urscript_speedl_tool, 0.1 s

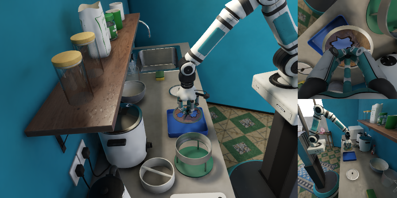R 115 720 900, 0 100 -1, -100 0 -2, 10, tips 0 -11 146, 12 -4 146, 8 12 146, -8 11 146, -11 -4 147. Camera 869, -7 57 82, 99 12 0

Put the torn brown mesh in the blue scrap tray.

speedl(in_tool([-0.166, -0.008, 0.147, 0.00, 0.00, 0.00]), a=5)
rq_move(255)
set_thumb([0.000, 0.000, 0.000])
set_index([0.000, 0.000, 0.000])
set_middle([0.000, 0.000, 0.000])
set_ring([0.000, 0.000, 0.000])
set_little([0.000, 0.000, 0.000])
